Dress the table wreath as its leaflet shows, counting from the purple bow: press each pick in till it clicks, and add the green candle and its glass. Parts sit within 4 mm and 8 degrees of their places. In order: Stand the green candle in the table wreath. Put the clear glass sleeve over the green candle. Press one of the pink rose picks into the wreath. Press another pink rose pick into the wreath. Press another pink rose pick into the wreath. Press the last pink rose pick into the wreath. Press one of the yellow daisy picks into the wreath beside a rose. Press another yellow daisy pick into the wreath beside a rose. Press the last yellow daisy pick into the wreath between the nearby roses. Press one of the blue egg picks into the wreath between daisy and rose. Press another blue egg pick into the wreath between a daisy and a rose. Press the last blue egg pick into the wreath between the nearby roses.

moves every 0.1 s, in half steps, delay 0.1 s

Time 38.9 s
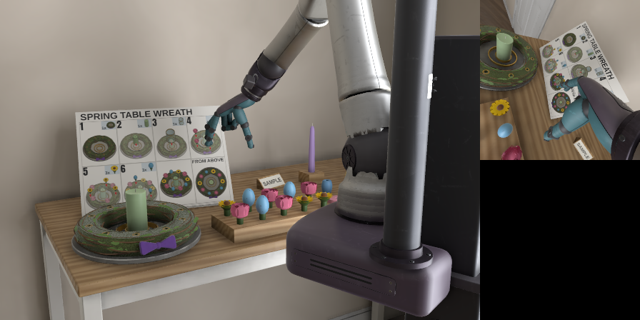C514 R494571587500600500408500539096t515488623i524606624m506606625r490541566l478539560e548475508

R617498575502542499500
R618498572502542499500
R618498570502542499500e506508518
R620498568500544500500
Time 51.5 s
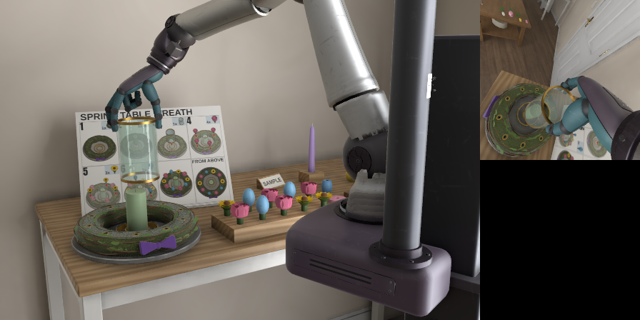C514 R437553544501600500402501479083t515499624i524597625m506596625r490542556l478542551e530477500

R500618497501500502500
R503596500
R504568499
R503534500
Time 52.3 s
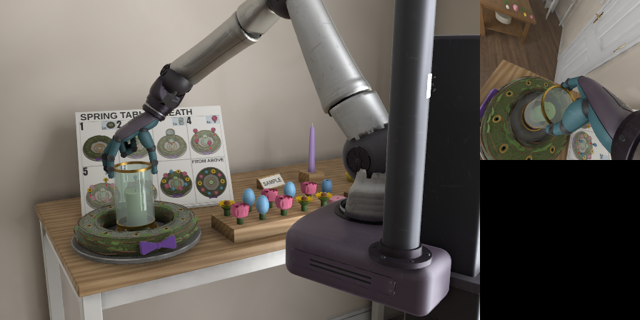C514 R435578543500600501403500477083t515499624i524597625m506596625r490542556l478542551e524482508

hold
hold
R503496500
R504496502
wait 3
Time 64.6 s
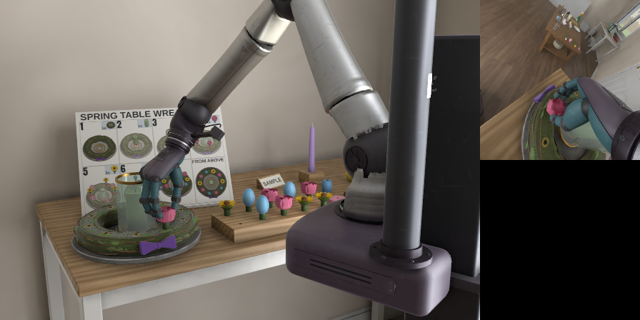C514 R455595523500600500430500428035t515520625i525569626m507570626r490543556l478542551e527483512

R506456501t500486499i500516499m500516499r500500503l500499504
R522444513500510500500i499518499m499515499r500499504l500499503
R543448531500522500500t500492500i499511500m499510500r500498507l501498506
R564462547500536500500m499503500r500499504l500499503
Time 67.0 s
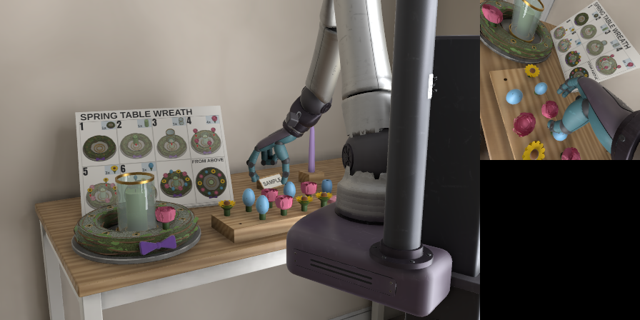C514 R517592572499600500409499541063t515508624i524586625m506586625r490540566l479539560e552474506

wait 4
R500500497
hold
hold
hold
R500514500t500505500i500495500m500495500
R499528498
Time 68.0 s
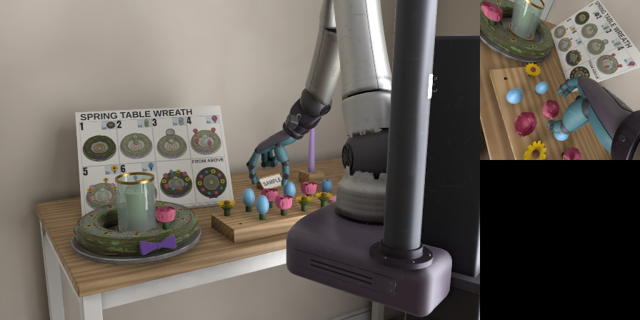C514 R517593571500600500409500541063t515508624i524586625m506586625r490540566l479539560e552474506

R499540498t500505500i500495500m500495500
R500538497t500504500i500495500m500495500
R502526499t500504500i500495500m500495500
Rt500504500i500495500m500495500
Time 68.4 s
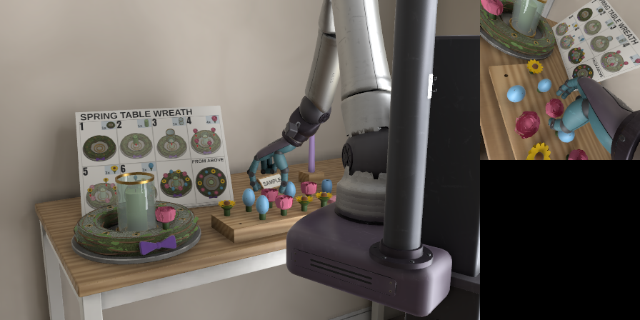C514 R517598571500600500409500541052t515513624i524580625m506580625r490540566l479539560e552477511

Rt500504500i500495500m500495500
Rt500504500i500495500m500495500
Rt500504500i500495500m500495500
Rt500504500i500495500m500495500
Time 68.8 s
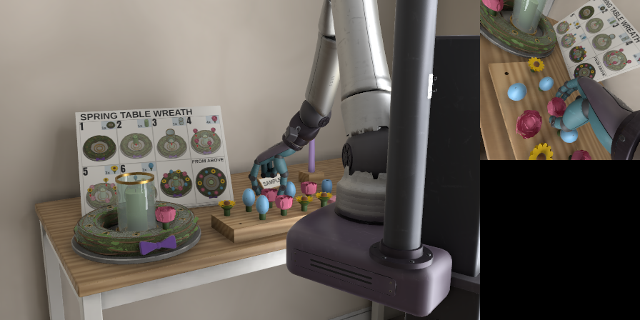C514 R517600571500600500409500541041t515518624i524573625m506574625r490540566l479539560e552477512

Rt500504500i500495500m500495500
Rt499500500i500499500m500499500
Rt500509498i500497499m500497498r500500499l500501499
R502496499t501518496i499493498m500494497r500500497l501500497
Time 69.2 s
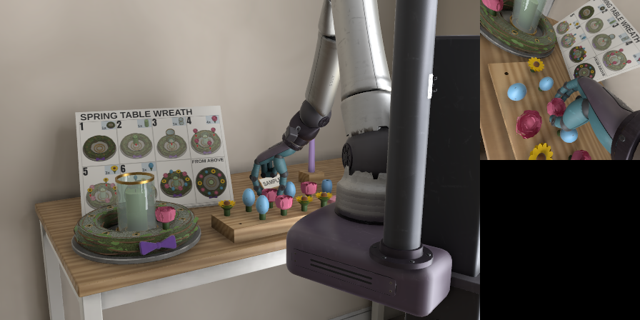C514 R517600571500600500409500541037t515519625i524570626m506570626r490540566l479539560e552477512

R502484499t502523494i499490497m500490496
R502468499t502521495r500500497l501501497
R502456499t502521495i499489497m500489497r500500497l501500497
R499448498r500500497
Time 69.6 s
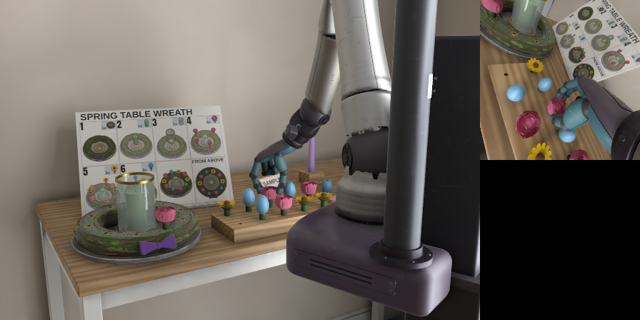C514 R517598572500600500409500541034t515521624i524570625m506570625r490540563l479539557e552476511

R487434502r500500497l500500498
R469422508500496500500
R437428519500488500500r500501497l500500498
R406446527499482498500
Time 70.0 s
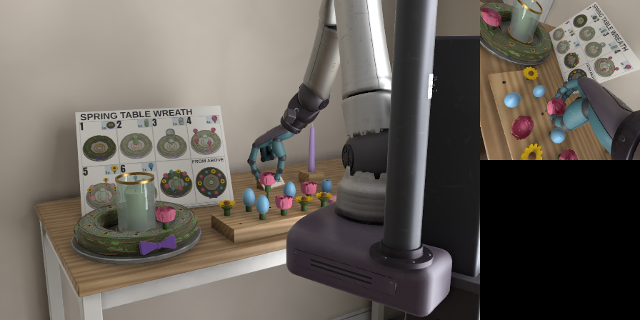C514 R515587572499600500409499541034t515521624i524569625m507570625r490540560l479539554e552473503

R383470534499476498500r500501498l500501498
R372486532500474500500
R369496524501474502500r499501499
R367498511501474502500
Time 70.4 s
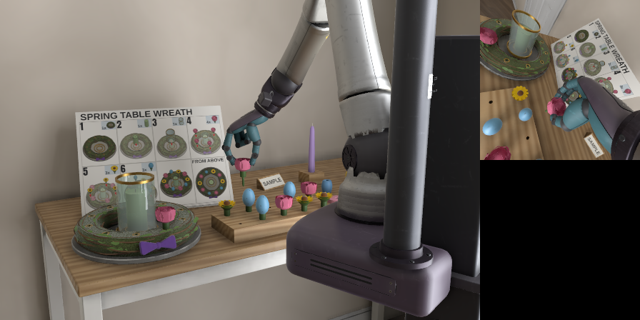C514 R497580577500600500404501529034t515521624i524569625m507570625r490541558l479540552e546475506

R366498494501476502500t503521495r500501499l500501499e441528531
R369498480500476500500
R371500466500476500500
R375502455500474500500r499501499
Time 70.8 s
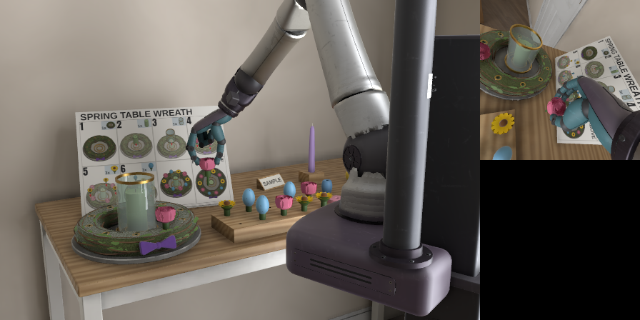C514 R474580578500600500401500515034t516521624i524569625m507570625r490542557l478541551e536480512

R383510452501476502500
R395516455501478502500
R427528469501484502500
R463534483
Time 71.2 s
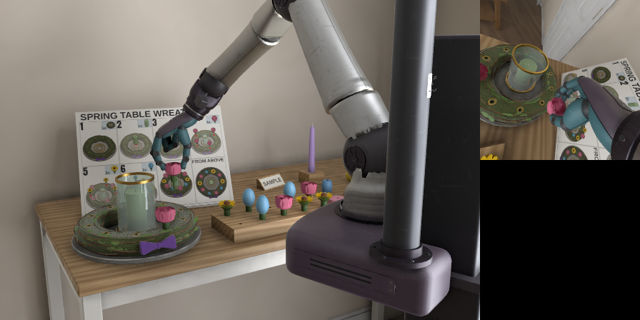C514 R453582570500600500400500500034t516521624i524569625m507570625r489542556l478541551e527485515

R490526493
hold
R503502500
hold
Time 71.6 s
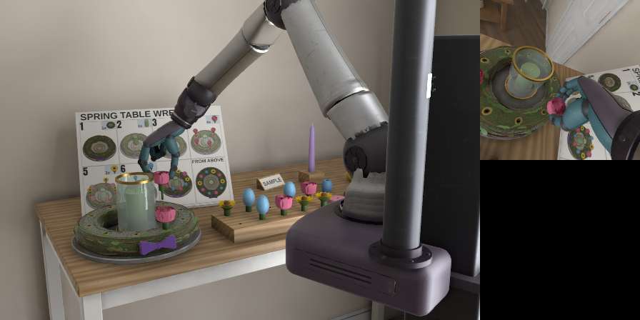C514 R448587568500600500400500496034t516521624i524569625m507570625r489542556l478541551e524487517

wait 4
R503498500
hold
hold
R502502499t503533489i497483495m499484494
R500506500t504543482i497478493m499479491
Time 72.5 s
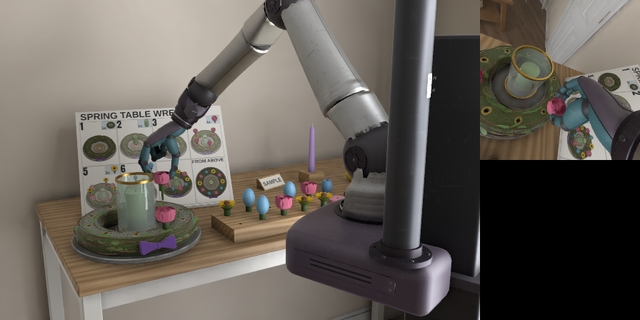C514 R448587569500600500400500496034t516521624i524569625m507570625r489542556l478541551e524487517

R500514500t504544481i497477492r500501500
R503522500t504544481i497476492m499478491
R503530500m499478490
R502536499t505544481
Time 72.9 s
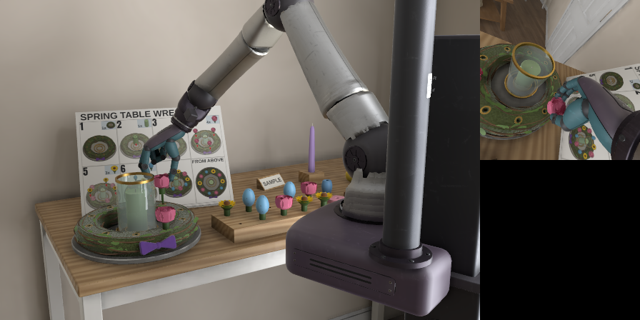C514 R448590569500600500400500496032t516522624i525569625m507569625r490543556l478541551e524488518

R500538497
R502540499
R502538499
R503534500
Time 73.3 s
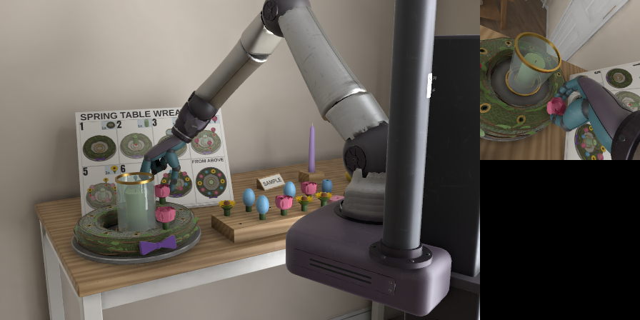C514 R448596569500600500400500496032t516522624i525568625m508569625r490543556l478541551e523491521

R503534500e487516509
Re490514507
hold
hold
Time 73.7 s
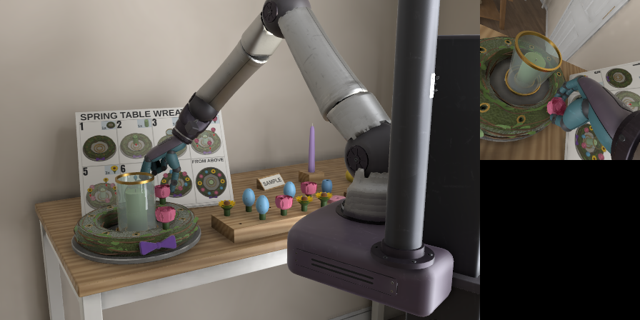C514 R448596569499600501400499496032t516521624i525568625m508568624r490543556l478541551e522492521

hold
R502516499
R502502499
R502496499
R502492499
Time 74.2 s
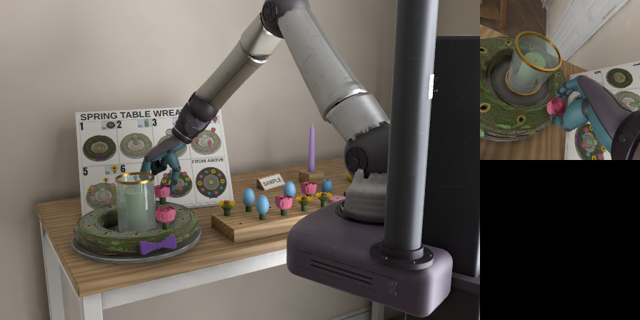C514 R448596569500600500400500496032t516521624i525568625m508568624r490543556l478541551e522492521

R502492499
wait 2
R502496499t503536488i496483495m498484494
R500498500t501513498i499494499m499494499
Rt500499500i500501500m500501500
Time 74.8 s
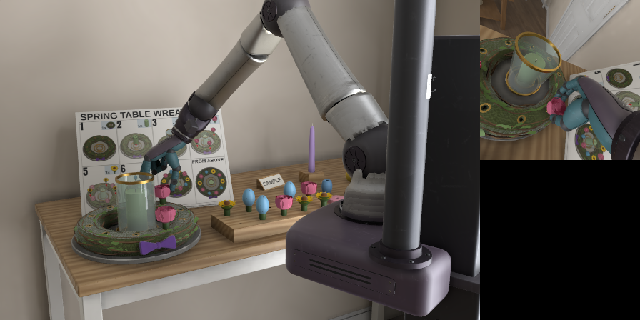C514 R448596568500600500400500496033t516521624i525568625m507569625r490543556l478541551e523491520

R501494502t500497500i501503500m501503500
R503478500t500496499i500505499m501505499
R509456498500502500500t500486499i500517500m500517500r500498503l500500503
R534444492500506500500t499486499i499515500m499514500r500499503l500499503
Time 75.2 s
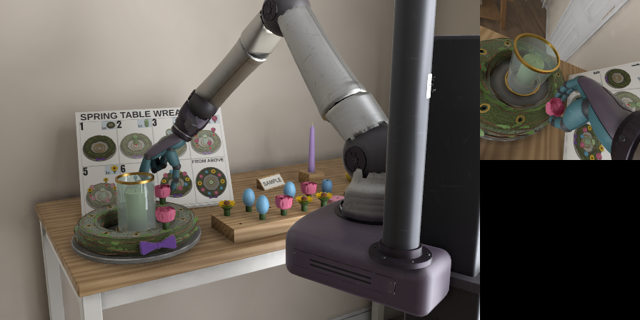C514 R448594569500600500400500496041t516517624i525572625m508573625r490543556l478541551e523491520

R569444486500512500500t499492500r500498507l501498506
R604460483500518500500t499499500i499503500r500500504l501499504
R625474480500522500500i499500500r500500504l500500503
R635490478499524498500t500502500r500500502l500500502
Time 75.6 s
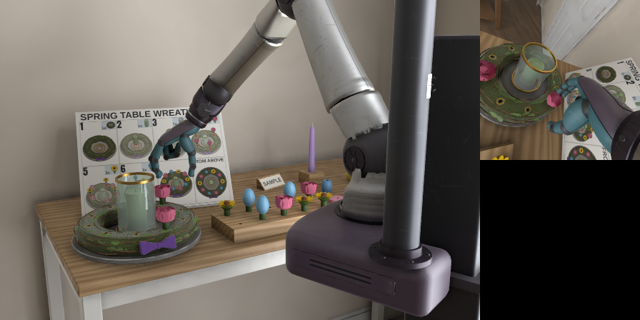C514 R460585567500600500400500504065t515506624i524586625m507586625r490541562l478540557e530483514

R638494478499524498500r500500502
R638498478499524498500
R638498478500524500500r500500501l501500501
R637500477500524500500r500499501
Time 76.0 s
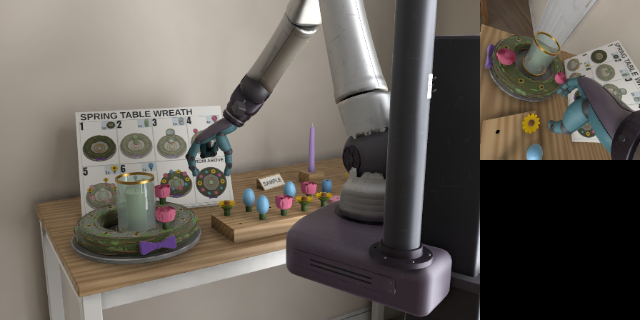C514 R483584563500600500402500518063t515508624i524586625m507586625r490541564l478540558e542475505

R638502475500524500500
R637506477499524498500r500499501l500499501
R635510478499524498500
R628518478499524498500
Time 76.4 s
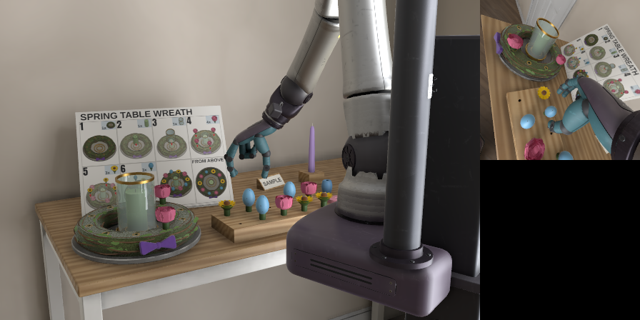C514 R507585559500600500405500532063t515508624i524586625m507586625r490540566l479539559e551471496

R615528480500522500500
R581538485
R544540492e499506526
R515530497
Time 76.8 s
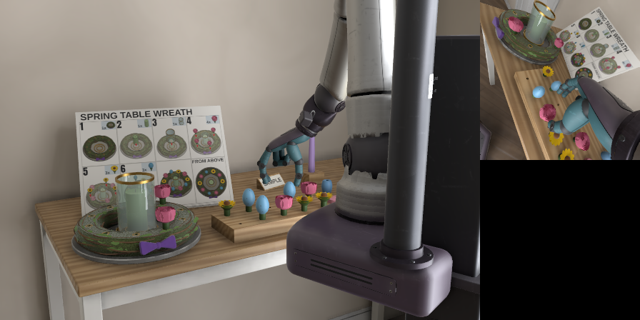C514 R524590556500600500410499543063t515508624i524586625m507586625r490540566l478539560e556469492

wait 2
R502500499
hold
R500502500t500506500i500495500m500495500
R500516500
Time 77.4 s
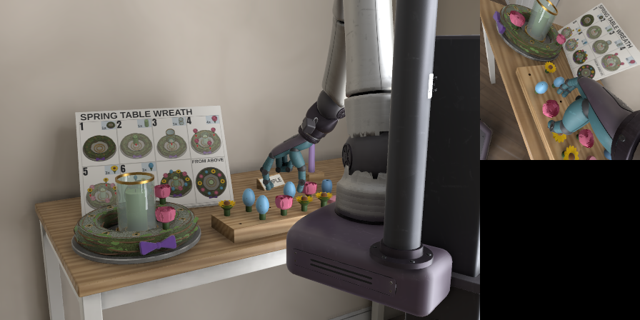C514 R525593556500600500410500543063t515508624i524586625m507586625r490540566l478539560e555470495

R500530500t500506500i500495500
R499540498t500505500i500495500m500495500
R499538498t500504500i500495500
R500526500t500504500i500495500m500495500
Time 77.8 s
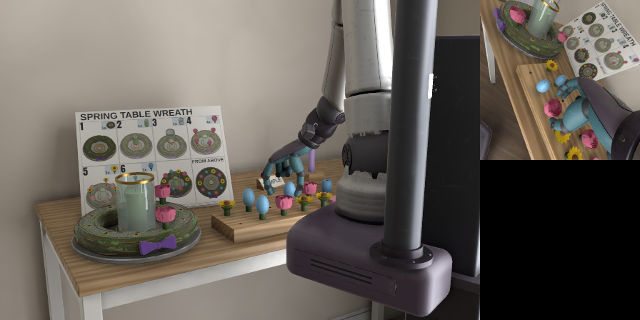C514 R525597556500600500410500543051t515514624i524580625m507580625r490540566l478539560e555472500

R502512499t500504500i500495500m500496500
Rt500504500i500495500m500496500
Ri500495500m500496500
Rt500503500i500495500m500496500
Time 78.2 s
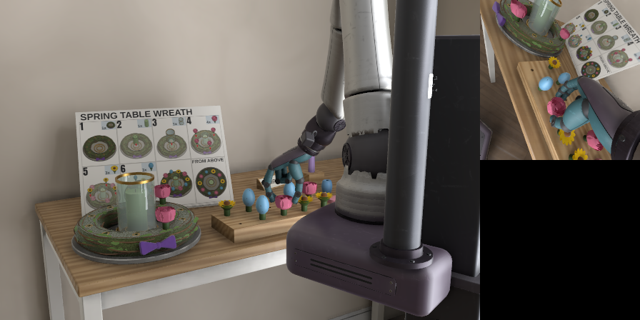C514 R525600556500600500410500543040t515519624i524573625m507575625r490540566l478539560e555473503

Rt500503500i500495500m500496500
Rt500499500i500501500m500496500
Rt500503500i500498500m500499500
Rt501512498i499494499m499496499r500500498l501501498
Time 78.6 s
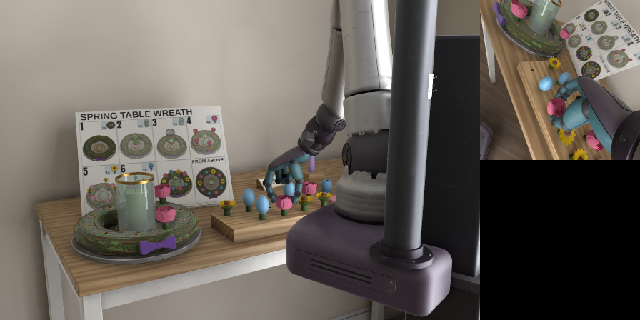C514 R525600556500600500410500543037t515519624i524570626m507571625r490540566l478539560e555473503

R500498500t502520496i499490498m499493498r500500497
R502484499t501516497i499493498m500494498l501501497
R502468499t501516497i499491498m500492498r500500497l501500497
R502454499r500500497
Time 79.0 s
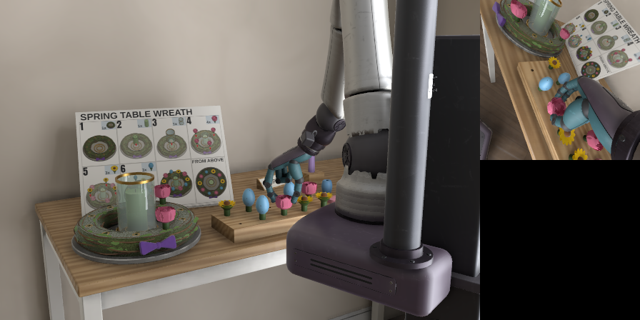C514 R525599556500600500410500543034t515521624i524570626m506571625r490540564l479540558e555473502

R500446500t502516497i499490498l500500498
R495428504t502517497r500500497l500500498
R484408509
R461398521500498500500t502518496r500501497l500501498
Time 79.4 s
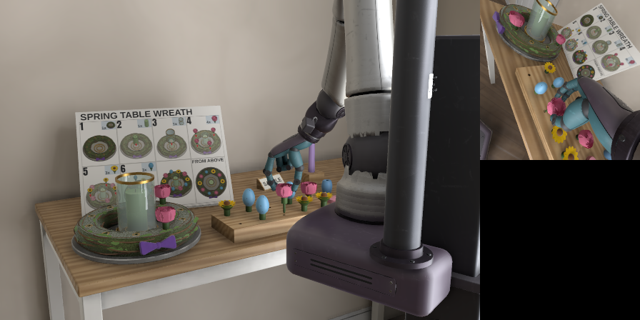C514 R525591557500600500410500543034t515521624i524569626m506570625r490540560l479540555e555470494

R439402535500494500500m500492497l500501498
R414422551500488500500r500501498l500501498
R398442560498484501500r500501498l500501498
R387464566498482501500
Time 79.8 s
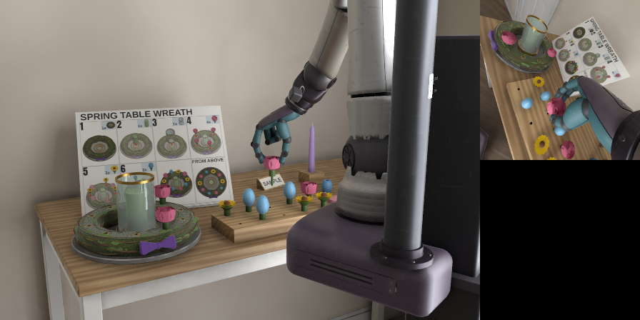C514 R516574562500600501408500540034t515521624i524569626m506570625r490541558l478541552e554468486

R383478566500482500500
R380490563500482500500t502520495i498489497m500491497r500502499
R378496560500482500500t502522494i498488497
R375498552501482502500m499490497
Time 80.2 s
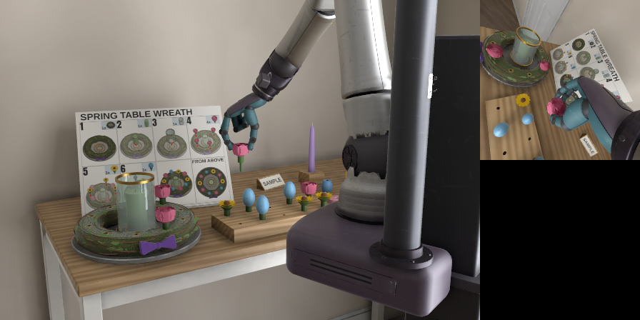C514 R496569573501600500405501530034t515521624i524569626m507570625r490542556l478541551e548471498

R372498542501482502500
R370498526501482502500
R366498510501482502500
R366498490501480502500
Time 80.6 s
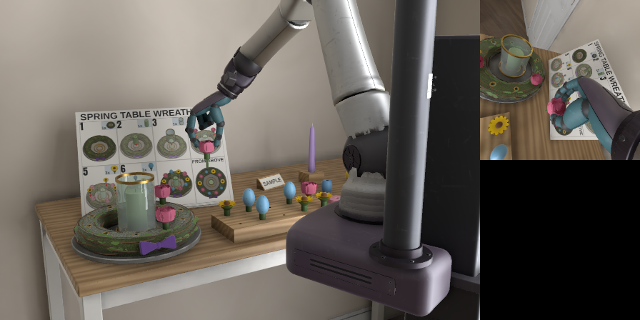C514 R474569581501600499402501519033t515521624i524569626m506570625r490543556l478541551e539478510

R367498474501480502500
R374498456501482502500
R379498443501482502500
R383498429501482502500e440522489
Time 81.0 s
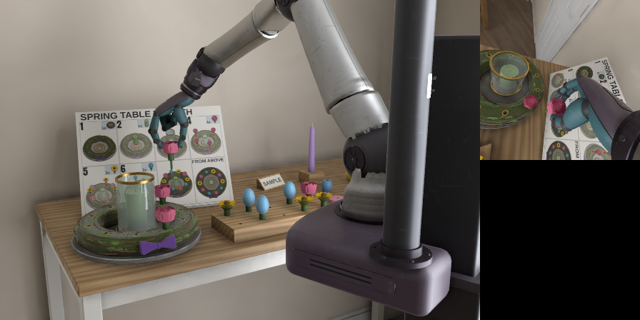C514 R450569578500600500400500508033t515521624i524569626m506570625r490543556l478541551e528484515

R389500420500482500500
R393504415500482500500
R394510414500482500500
R396522415501482502500
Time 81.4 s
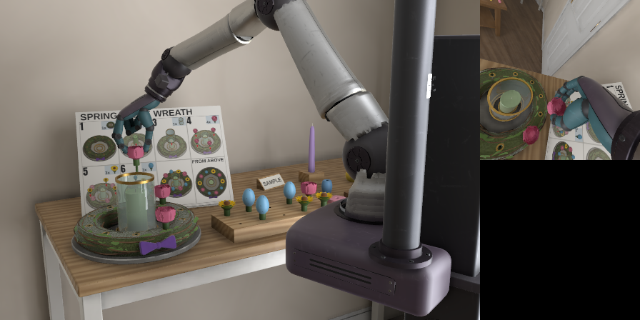C514 R430569566501600500400501497033t515521624i524569626m506570625r490543556l478541551e518488513

R401534419501482502500
R416556430501486502500
R436574447500490500500
R464574467
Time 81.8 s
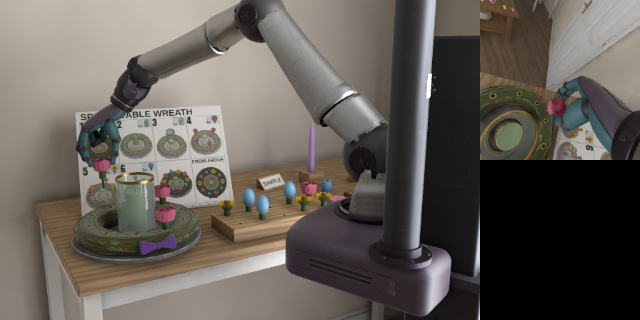C514 R413575552500600500401501486033t515521624i524569626m506570625r490543556l478541551e508494511

R484560485
R499534496500500503500
hold
R503502500
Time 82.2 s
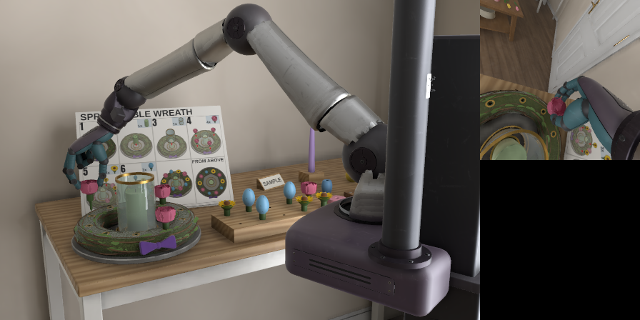C514 R408586547501600500401501484033t515521624i524569626m506570625r490543556l478541551e504499512

hold
hold
R503500500t503533489i497482494m500485494r499500501
R503504500t504543482i497476492m500479491
R503514500t505544481i497476491
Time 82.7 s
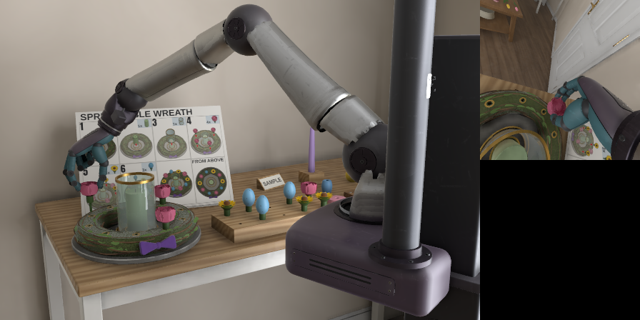C514 R408587547500600500401500484033t515522624i524569626m506570625r490543556l478541551e504499513

R502522499t505545480i497475491m499478490
R502532499t506545480r500500499
R502536499
R503538500
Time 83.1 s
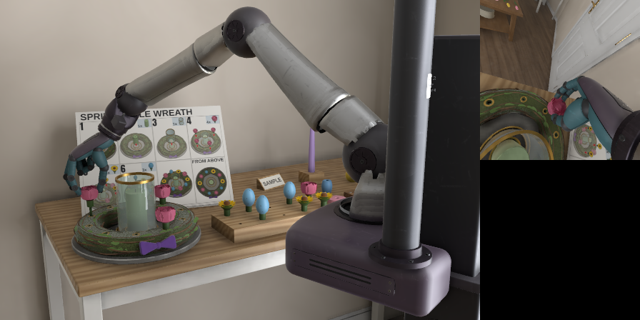C514 R408590547500600500401500484032t513522624i525568625m506570625r490543556l478541551e503501514

R503540500
R503540500
R501538502e486520505
R501538502
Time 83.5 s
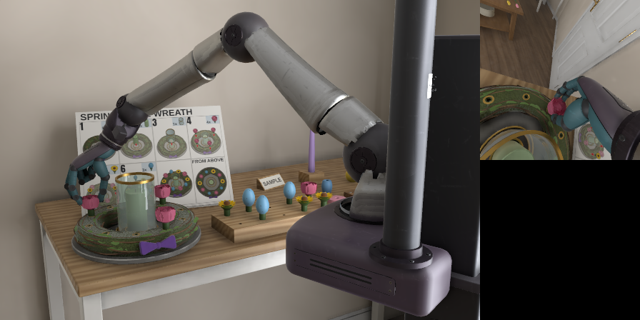C514 R408595547500600500401500484032t513522624i525568625m506570625r490543556l478541551e502503515

R501536502
hold
hold
R501516502
R503500500
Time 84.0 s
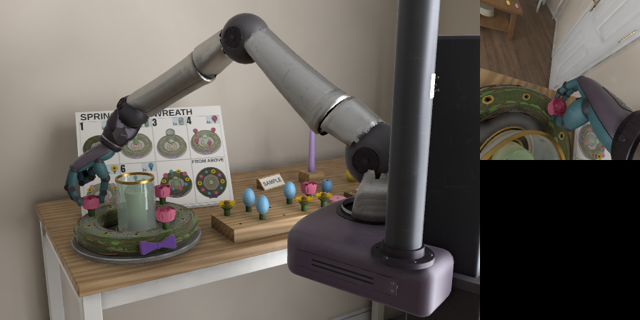C514 R408596547499600500401499484032t513521624i525567625m506568624r490543556l478541551e501504515

R501494502
R501490502
hold
hold
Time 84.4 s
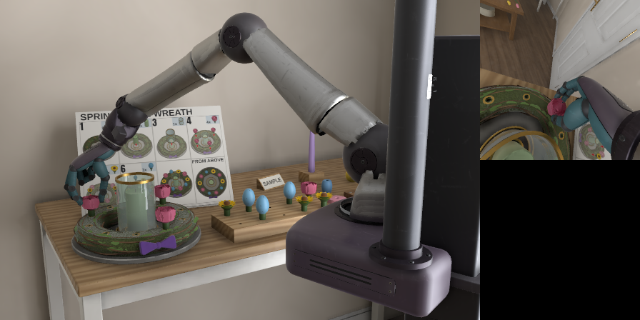C514 R408596547500600500401500484032t513521624i525567625m506568624r490543556l478541551e501503514

hold
R501494502t503525493i498488497m500489496
R501496502t500499500i500499500m500499500
Rt500498500i500502500m500502500
R502494503t500496500i500504500m500504500
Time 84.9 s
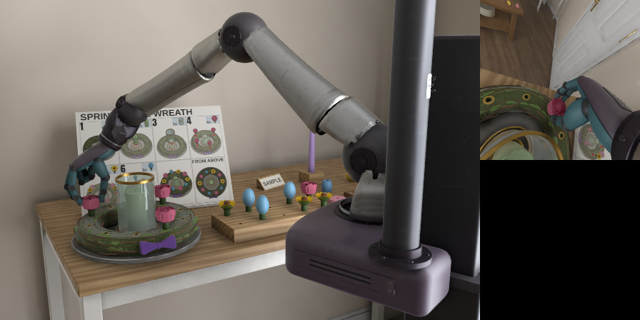C514 R408596547500600500401500484034t513520624i525567625m506569624r490543556l478541551e502503514

R504476502t500492499i500511500m500511500r500499502l500499501
R504452502t501485499i499519500m500517501r501497503l501498505
R506420501t502490500i499514500m500512501r500498506l500499504
R511396502t502496500r500499504
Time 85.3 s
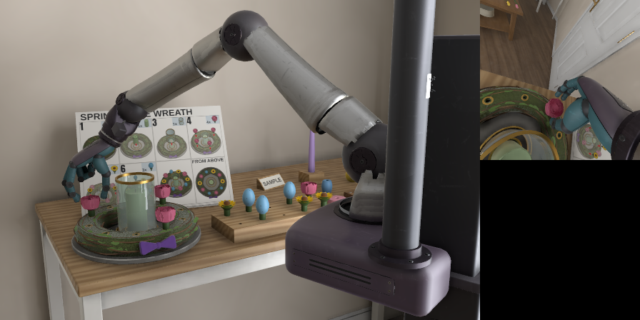C514 R408592548500600500401500484053t513511624i525578625m506579625r490542558l478540552e502502514

R530384507500502500500i499501500l501500504
R554390513500504500500t500502500r500500502l501499504
R587422523500510500500r500500502l501499504
R611458530499514498500r500500502l500500502
